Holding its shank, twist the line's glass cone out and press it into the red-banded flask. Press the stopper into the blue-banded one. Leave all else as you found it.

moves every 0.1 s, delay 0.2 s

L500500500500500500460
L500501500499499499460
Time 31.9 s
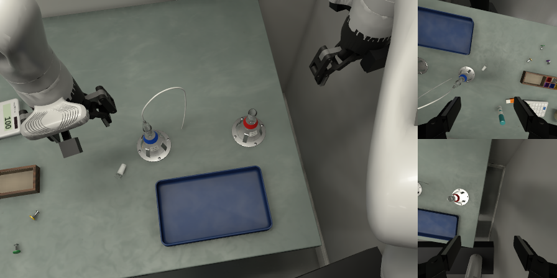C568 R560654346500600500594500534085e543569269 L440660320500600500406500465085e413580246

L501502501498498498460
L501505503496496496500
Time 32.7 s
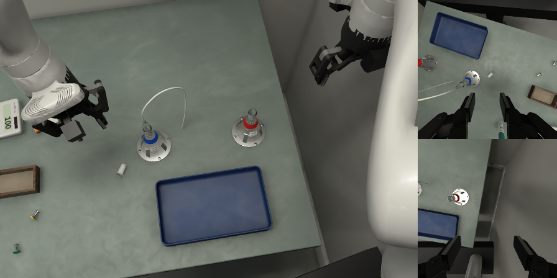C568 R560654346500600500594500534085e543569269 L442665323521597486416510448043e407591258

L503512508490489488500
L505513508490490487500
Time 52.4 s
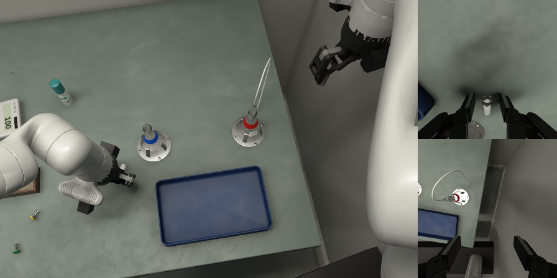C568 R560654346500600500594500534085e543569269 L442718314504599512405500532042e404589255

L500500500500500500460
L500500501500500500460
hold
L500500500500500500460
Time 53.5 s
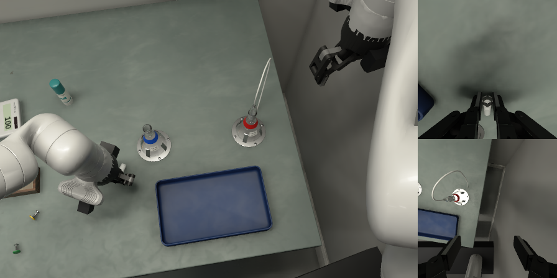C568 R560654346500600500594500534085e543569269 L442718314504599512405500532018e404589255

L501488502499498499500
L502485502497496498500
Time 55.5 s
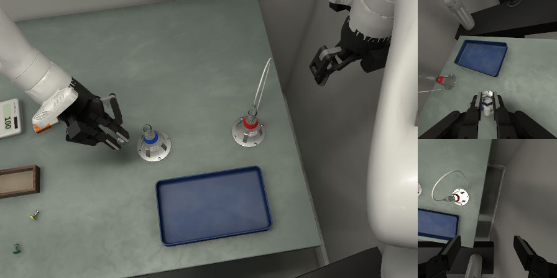C568 R560654346500600500594500534085e543569269 L452681324559575471425538445018e391612271

L505498507489488491500
L506499506489488491500
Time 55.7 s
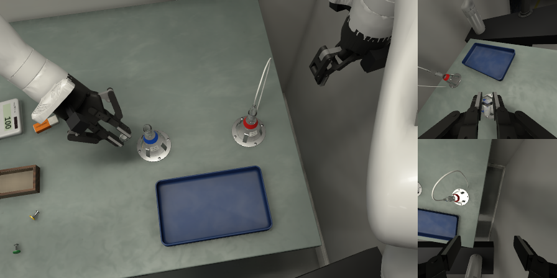C568 R560654346500600500594500534085e543569269 L453679326567569471434537435018e388616272

L505500507489487491500
L505499507488487491500
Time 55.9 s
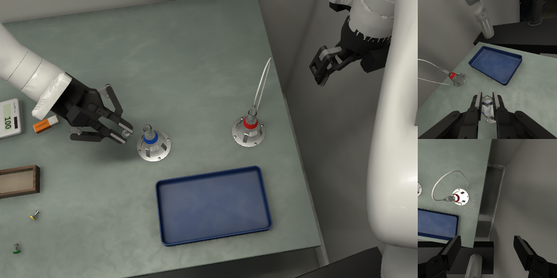C568 R560654346500600500594500534085e543569269 L455679327574562472443535426018e385619272

L505500507488488491500
L505499507489488491500
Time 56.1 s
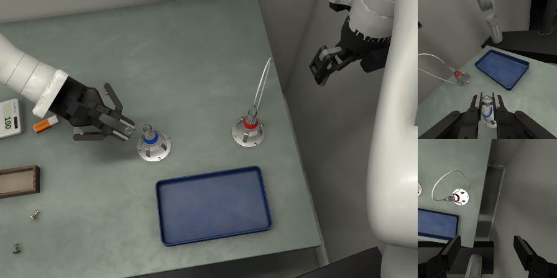C568 R560654346500600500594500534085e543569269 L456679329580554474453531418018e382622273

L505499507489487492500
L505499507489487492500
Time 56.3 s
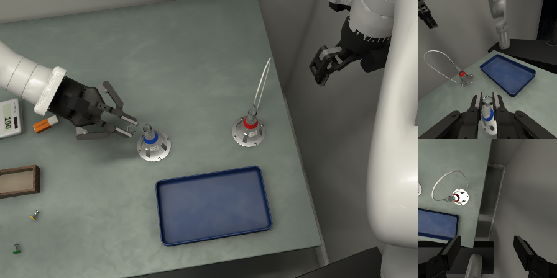C568 R560654346500600500594500534085e543569269 L457679330586546477462526411018e379624272

L505499507489487491500
L505500507489487491500
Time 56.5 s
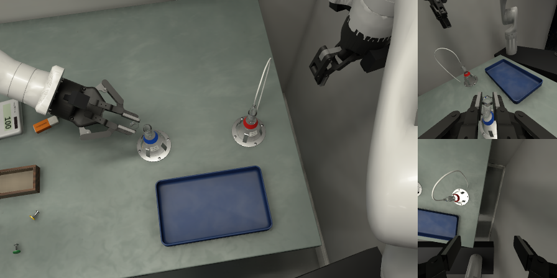C568 R560654346500600500594500534085e543569269 L459679332591538484475519405018e376625271

L504502507490488492500
L504505506491489493500e489503495
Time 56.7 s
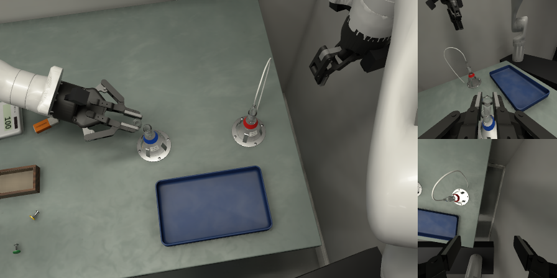C568 R560654346500600500594500534085e543569269 L459678334594532488483514402018e372627270

L503507505492491494500e490504496
L502508504494493495500
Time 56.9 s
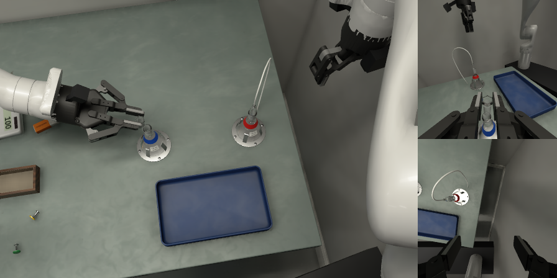C568 R560654346500600500594500534085e543569269 L460680335596526494492507401018e369628269

L501507503496495497500
L501505501497497498500
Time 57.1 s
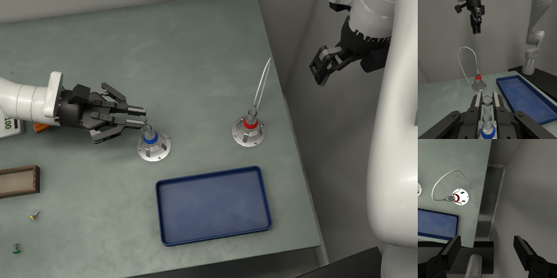C568 R560654346500600500594500534085e543569269 L461681336598522498498502400018e367630268

hold
hold
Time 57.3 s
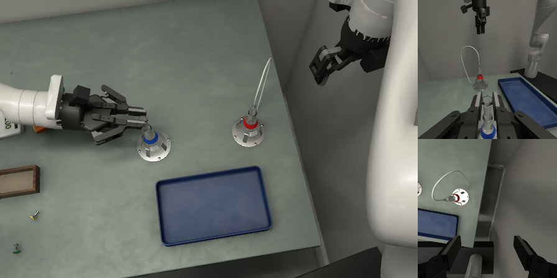C568 R560654346500600500594500534085e543569269 L461682336598521500500500400018e366631268

hold
hold
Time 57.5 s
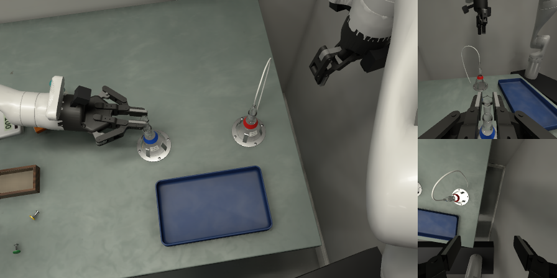C568 R560654346500600500594500534085e543569269 L461683336598520500500499400018e366631268

hold
L500501500
L500503500
L499505500
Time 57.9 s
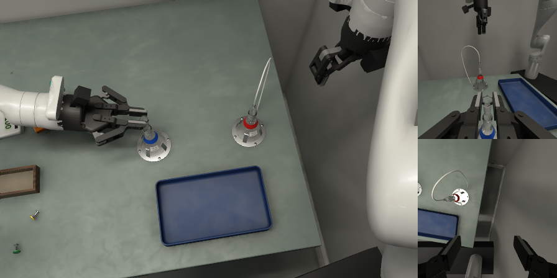C568 R560654346500600500594500534085e543569269 L461683336598520500500500400018e366631268

L499505500
L499505500
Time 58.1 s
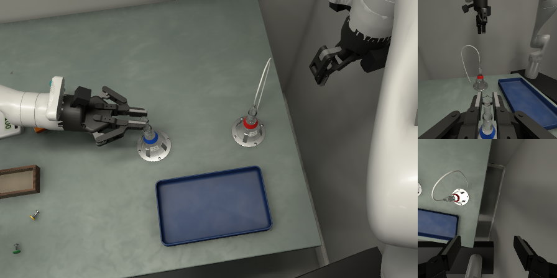C568 R560654346500600500594500534085e543569269 L461684336598520500500500400018e366631268

L500505500
L500505500
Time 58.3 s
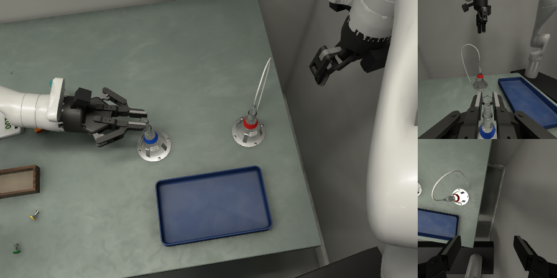C568 R560654346500600500594500534085e543569269 L461685336598520500500500400018e366632268

L500505500
L500505500
